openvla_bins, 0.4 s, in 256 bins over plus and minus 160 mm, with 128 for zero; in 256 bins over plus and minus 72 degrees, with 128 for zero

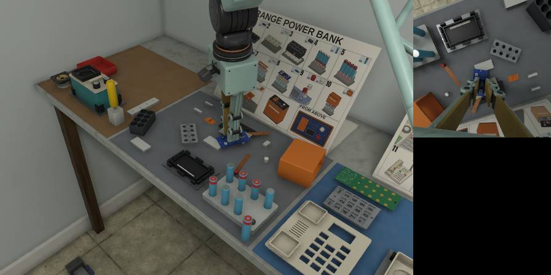R 67 -19 978, 3 74 67, -33 -63 70, 20. Camera 643, 1 -77 -64

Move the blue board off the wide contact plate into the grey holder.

126 126 127 128 128 128 11
